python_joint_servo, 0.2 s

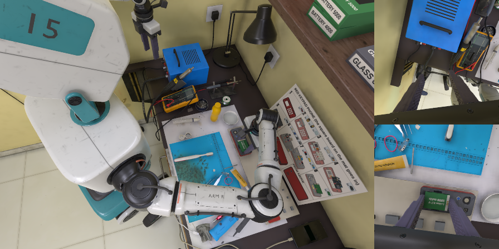R joints 86 50 -97 85 90 -81 -119, 509 -304 41, -3 2 -100, 43 90 0, 59. L joints 126 53 -109 106 113 -94 50, 423 259 250, 0 0 -100, 0 -100 0, 60. Torso joints 305. Base. Camera 82 -364 898, 31 33 -89, 75 -66 2
right.servo_j([1.509, 0.866, -1.693, 1.484, 1.576, -1.413, -2.081])
right.gripper.move(0.059)
left.servo_j([2.198, 0.922, -1.909, 1.849, 1.970, -1.638, 0.875])
left.gripper.move(0.060)
torso.move(0.305)
base.move(0.000, 0.000, 0.000)

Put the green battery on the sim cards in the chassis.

right.gripper.move(0.074)
